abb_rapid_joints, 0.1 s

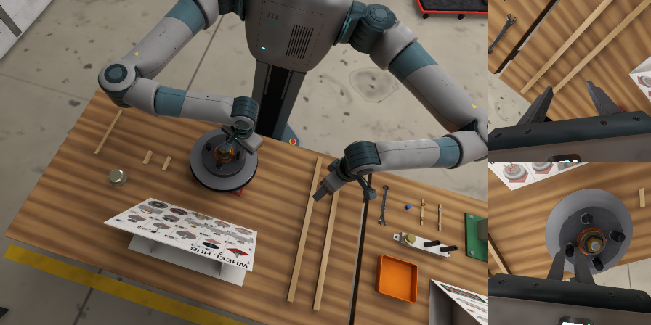R joints 84 24 -89 122 -95 92 -57, 464 -44 161, 0 0 -100, -43 -90 0, 18. L joints 87 55 -89 123 88 -90 121, 506 270 178, 0 0 -100, 80 -60 0, 80. Torso joints 800. Base. Camera 868 36 1044, -39 -6 -92, -28 96 6
T_ROB_R: MoveAbsJ [84.2,23.9,-88.9,121.9,-95.4,91.7,-56.7], vmax, fine, tool0;
T_ROB_R: g_MoveTo 18.1;
T_ROB_L: MoveAbsJ [87.1,54.5,-89.1,122.7,87.6,-89.7,121.5], vmax, fine, tool0;
T_ROB_L: g_MoveTo 79.7;
Set_torso [799.8];
Set_base [0.0,0.0,0.0];

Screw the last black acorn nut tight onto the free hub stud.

T_ROB_R: MoveAbsJ [83.1,23.8,-87.5,121.9,-95.7,93.1,-19.3], vmax, fine, tool0;
T_ROB_R: g_MoveTo 0.1;
T_ROB_L: MoveAbsJ [87.2,54.5,-89.0,122.7,87.7,-89.7,121.5], vmax, fine, tool0;
Set_base [0.1,0.1,0.0];
